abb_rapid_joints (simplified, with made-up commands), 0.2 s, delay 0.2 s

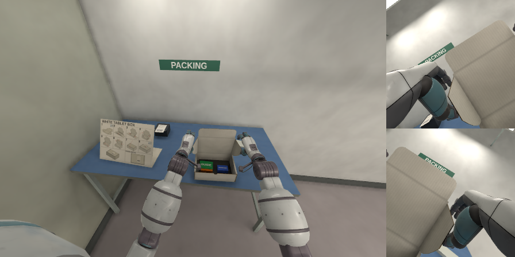R joints 26 15 -17 100 14 -25 4, 804 -93 989, 71 23 -67, 63 21 75, 60, tips 23 18 153, 30 98 154, 6 98 155. L joints 13 4 -4 113 -20 -33 22, 730 216 991, 74 9 -67, -66 -9 -74, 61, tips 22 -17 153, 30 -99 154, 6 -99 154. Torso joints 555. Base. Head 17 36. Camera 131 25 1551, 78 23 -58, 29 -96 0
T_ROB_R: MoveAbsJ [25.9,14.5,-17.0,99.9,14.3,-25.1,4.5], v10, fine, tool0;
T_ROB_R: g_MoveTo 60.1;
T_ROB_R: Set_thumb [22.9,17.8,153.5];
T_ROB_R: Set_index [29.6,98.3,154.3];
T_ROB_R: Set_middle [6.2,98.4,154.9];
T_ROB_L: MoveAbsJ [13.1,4.0,-3.7,113.2,-19.5,-33.3,22.0], v10, fine, tool0;
T_ROB_L: g_MoveTo 61.2;
T_ROB_L: Set_thumb [22.0,-17.3,153.1];
T_ROB_L: Set_index [30.1,-99.0,154.1];
T_ROB_L: Set_middle [5.7,-98.7,154.1];
Set_torso [554.7];
Set_base [0.0,0.0,0.0];
Set_head [16.6,35.5];

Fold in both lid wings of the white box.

T_ROB_R: MoveAbsJ [29.3,9.8,-17.3,102.2,3.4,-46.2,17.2], v100, fine, tool0;
T_ROB_R: g_MoveTo 59.5;
T_ROB_R: Set_thumb [23.2,18.8,153.5];
T_ROB_R: Set_middle [6.2,98.5,154.9];
T_ROB_L: MoveAbsJ [19.4,4.8,-8.5,113.6,-21.8,-55.3,31.3], v150, fine, tool0;
T_ROB_L: g_MoveTo 61.7;
T_ROB_L: Set_thumb [22.1,-16.2,153.1];
T_ROB_L: Set_index [30.2,-99.2,154.1];
T_ROB_L: Set_middle [5.7,-98.6,154.1];
